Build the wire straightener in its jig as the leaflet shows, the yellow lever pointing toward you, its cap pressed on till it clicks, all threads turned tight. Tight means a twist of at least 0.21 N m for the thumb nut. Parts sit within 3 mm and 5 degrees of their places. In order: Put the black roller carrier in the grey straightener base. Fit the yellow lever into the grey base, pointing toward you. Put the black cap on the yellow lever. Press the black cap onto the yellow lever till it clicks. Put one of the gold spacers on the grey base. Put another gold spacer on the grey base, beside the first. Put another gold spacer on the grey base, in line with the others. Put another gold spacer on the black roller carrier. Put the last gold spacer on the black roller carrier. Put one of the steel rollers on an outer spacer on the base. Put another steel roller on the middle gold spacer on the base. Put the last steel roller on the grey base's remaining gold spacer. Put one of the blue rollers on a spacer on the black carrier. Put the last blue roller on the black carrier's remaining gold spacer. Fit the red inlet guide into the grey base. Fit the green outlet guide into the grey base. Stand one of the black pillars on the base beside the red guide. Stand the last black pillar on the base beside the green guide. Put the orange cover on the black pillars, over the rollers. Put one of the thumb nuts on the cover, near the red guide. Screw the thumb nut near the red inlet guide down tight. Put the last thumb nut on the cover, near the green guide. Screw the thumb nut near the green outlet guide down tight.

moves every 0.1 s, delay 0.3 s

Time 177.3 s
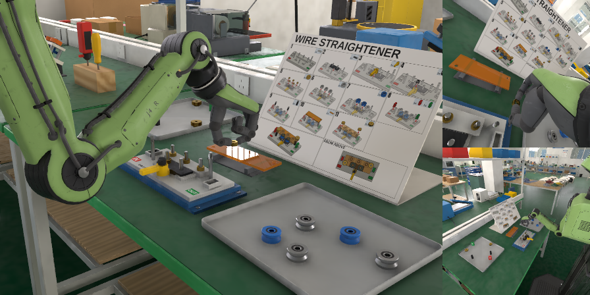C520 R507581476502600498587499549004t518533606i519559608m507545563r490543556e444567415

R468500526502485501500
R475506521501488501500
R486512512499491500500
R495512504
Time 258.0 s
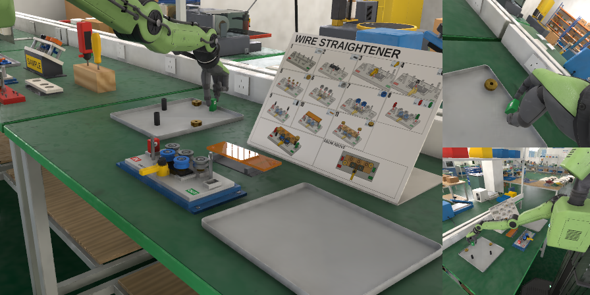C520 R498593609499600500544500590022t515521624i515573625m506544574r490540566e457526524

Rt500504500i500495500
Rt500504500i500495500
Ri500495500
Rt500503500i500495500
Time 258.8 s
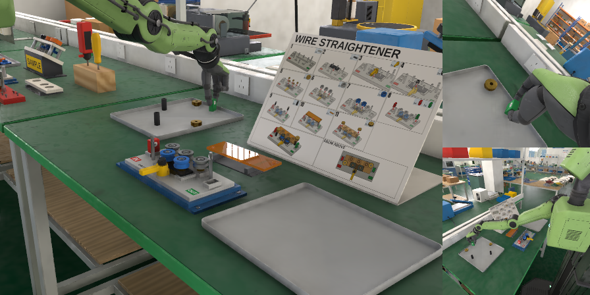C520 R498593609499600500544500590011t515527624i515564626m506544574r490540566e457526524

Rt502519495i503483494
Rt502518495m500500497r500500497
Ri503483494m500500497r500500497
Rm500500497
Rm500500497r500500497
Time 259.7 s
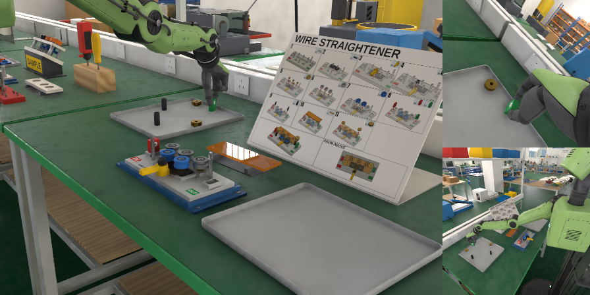C520 R498593609499600500544500590009t515529624i516562625m506544568r490540559e457526524

R500486500t502518494m500500497r500501499e501481502
R500478501e501476501
R499474499e499482498
R500471500t502517495m500501499r500501499e498483498
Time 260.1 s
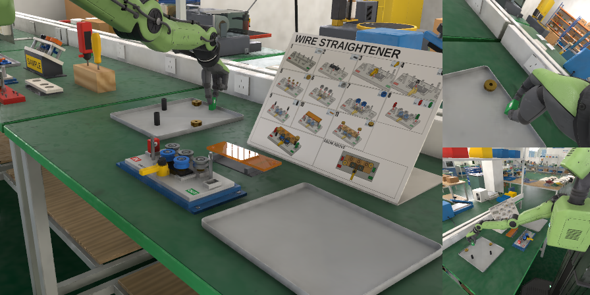C520 R498591609499600500544500590009t515529624i516562625m506544565r490541557e457525524

R500476499e499481499
R500478500e500478500
R499478500e500478500
R500477500e500478500
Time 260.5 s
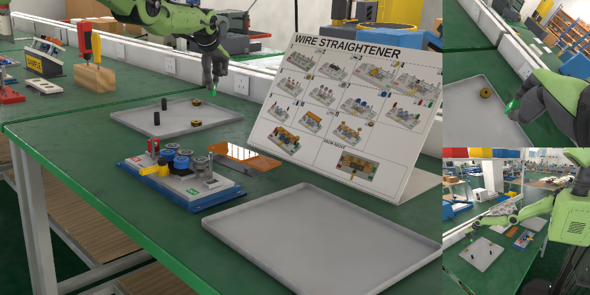C520 R498580609500600501544500590010t515529624i516562625m506545563r490542556e457517523

R500477500e500478500
R500479500e500478500
R500480500e500478501
R500485500e501474502
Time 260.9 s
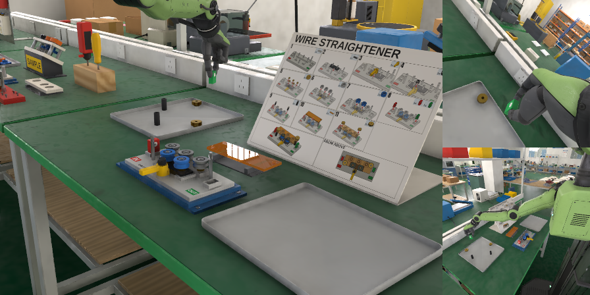C520 R498572609499600500544500590010t515529624i516562625m506545562r490543556e457508523

R500491500e502479503
hold
hold
hold
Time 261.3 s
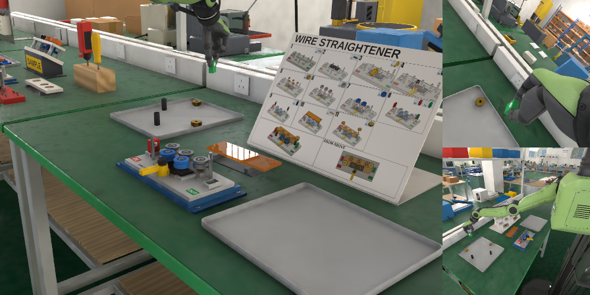C520 R498564609499600500544500590010t515529624i516562625m506545562r490543556e457498524

hold
R499498500
R499493500
R500488497
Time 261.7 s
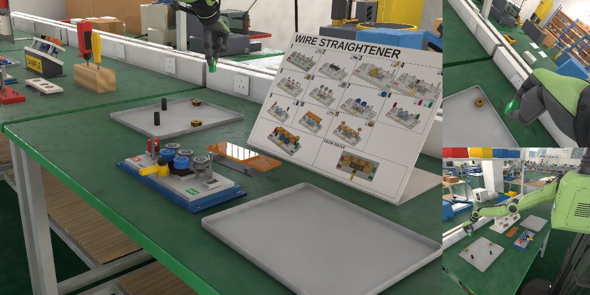C520 R498563609499600500544500590010t515529624i516562625m506545562r490543556e457495524

R502488487500501500500
R503492474499503500500
R502496463499504500500
R501499454499505500500t503518495
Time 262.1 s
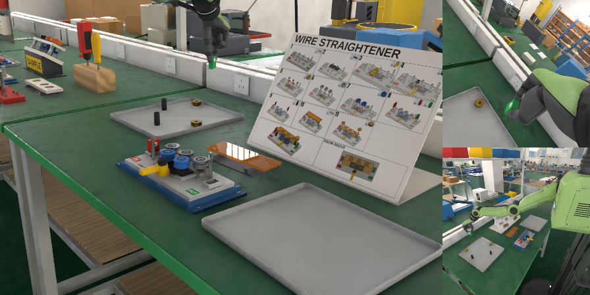C520 R498561609499600501544500590010t515529624i516562625m506545562r490543556e456498522

R499503448499505499500
R499504446499506499500
R498504446499506499500
R498504446499506499500
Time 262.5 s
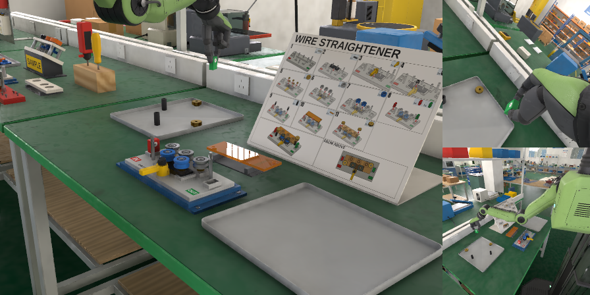C520 R498559592500600500550500587010t516529624i516562625m506545562r490543556e452515510

R498504446499507498500
R498504446499507498500
R498505446499507498500
R497505447498507498500
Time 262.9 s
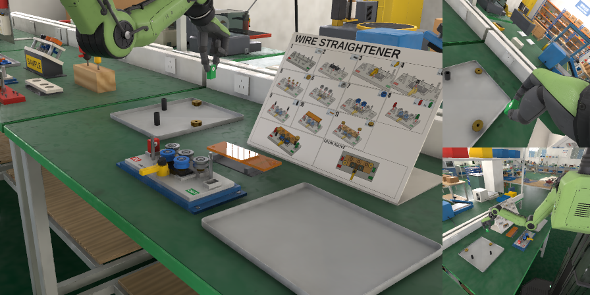C520 R497560570502600499557500582010t516529624i516562625m506545562r490543556e446529492

R497505447498508498500
R497504446499508498500
R496505446499507498500
R496505446500507497500
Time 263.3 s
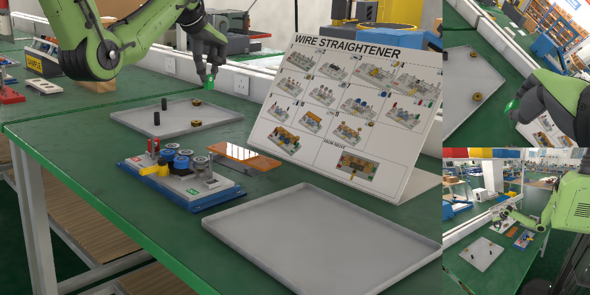C520 R495562547505600498565499576010t516529624i516562625m506545562r490543556e443536472

R497505446501507497500
R498505446502506497500
R499504446503505497500
R500503446504503497500
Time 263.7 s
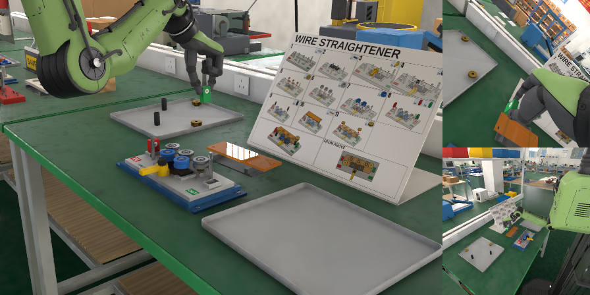C520 R493564525508600497573496568010t516529624i516562625m506545562r490543556e441537448

R502502447504501498500
R505502450503499500500
R508501454501498503500
R511502459499498506500
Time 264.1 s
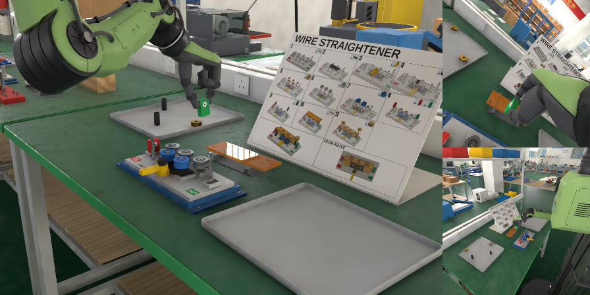C520 R492565505512599501577490564010t516529624i516562625m506545562r490543556e446526418

R515503463497499508500
R515511465495502508500
R513521463494505507500
R509529465496506504500
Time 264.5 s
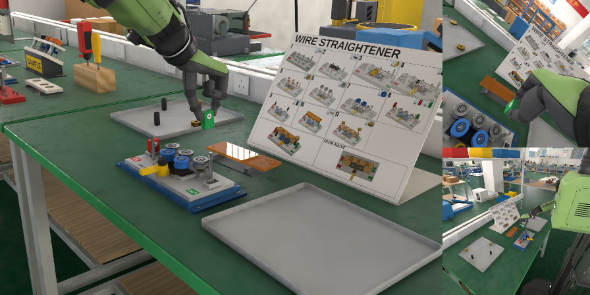C520 R496566483507600503575493566010t516529624i516562625m506545562r490543556e466495397

R504532472499504502500
R499530482502502501500
R498524492502501500500
R500515499502501499500
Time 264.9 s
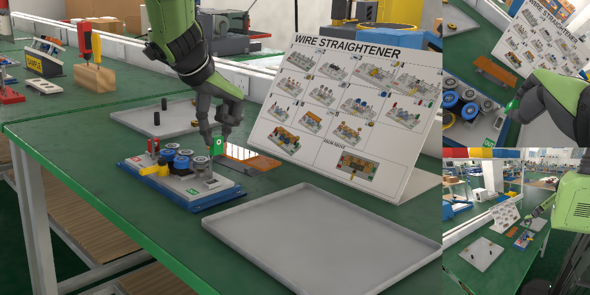C520 R500576469498600497579503561010t516529624i516562625m506545562r490543556e477479398

hold
R500501501
hold
hold
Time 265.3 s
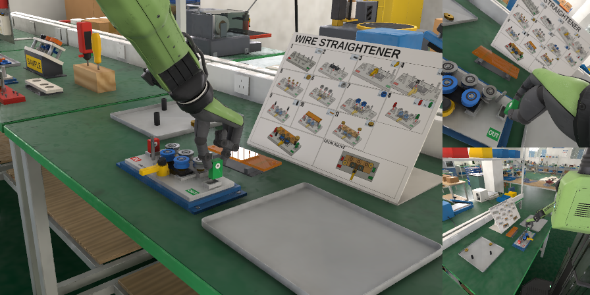C520 R499584465498600500580502560010t516529624i516562625m506545562r490543556e465491394

R498500501
R494500501499499500500
R494500500499498500500
hold
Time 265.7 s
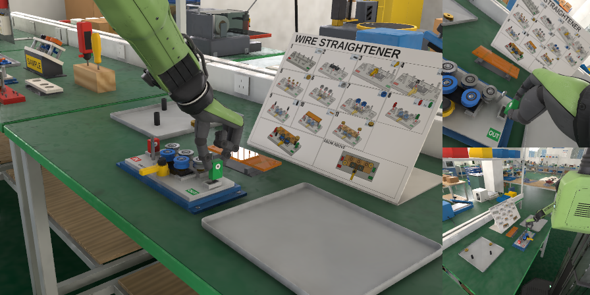C520 R499585466498600500580501560010t516529624i516562625m506545562r490543556e465491394

R499500500
hold
hold
hold
hold
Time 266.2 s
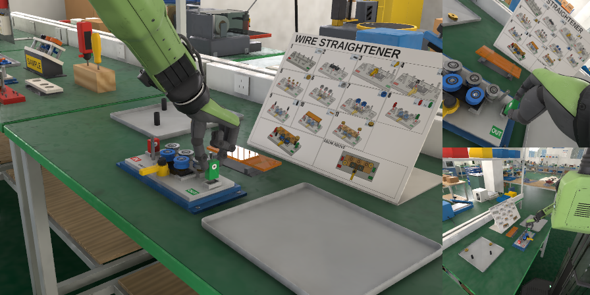C520 R498585466498600499579502561010t516529624i516562625m506545562r490543556e464492394

R499501500500499500500
R499502500
R500504500501499500500
R500505500
R500505500
R500505501500500499500
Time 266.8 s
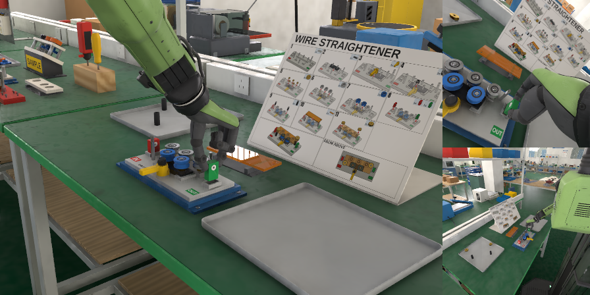C520 R497585466498600499578502562010t516529624i516562625m506545562r490543556e463492394

R500505501i502484495
R500505500
hold
hold
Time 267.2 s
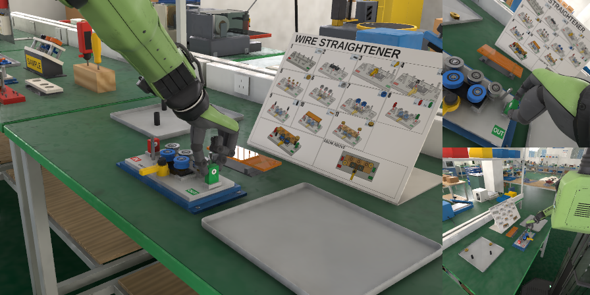C520 R498588466499600500578501562010t516529624i516562625m506545562r490543556e461495394

Rt501516495
Rt501508498i501492498
R500499500t500499500i500501500
Rt500498500i500502500
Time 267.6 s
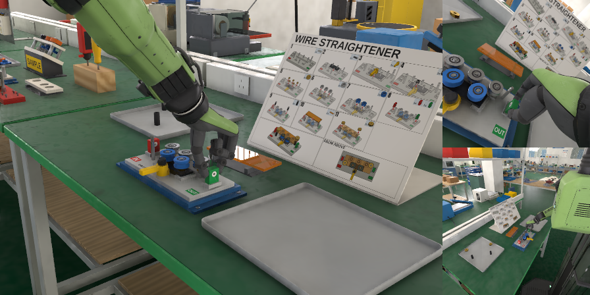C520 R497589466500600500578500562009t516530624i516563625m506545562r490543556e459497394

Rt500497500i500503500
Rt500497500i500503500
Rt500496500i500504500m500499503r500499503
Rt499498500i499503500m500498507r500498506
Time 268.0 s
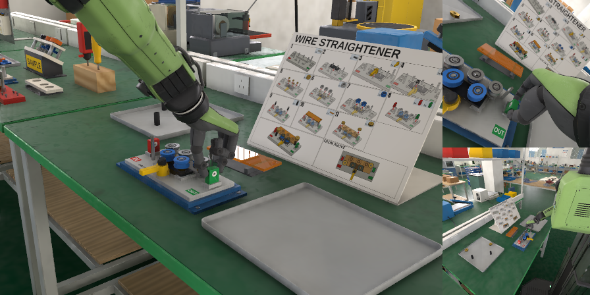C520 R498588466500600500578500562013t516527624i516565626m506545562r490543556e459496394

R500492501499500500500m500499508r500497506
R500479503498500501500m500499507r500499506
R498474514499500499500m500500502r500500504
R495477530502500497500m500500502r500500503
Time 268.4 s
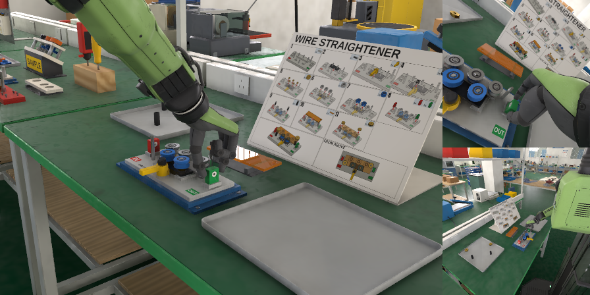C520 R498588466500600500578500562017t516524624i516569626m506544566r490541559e459496394

R491485542504501494500m500500502r500500502
R489494549503501493500
R490500553501501495500m500500502
R494501555499501497500
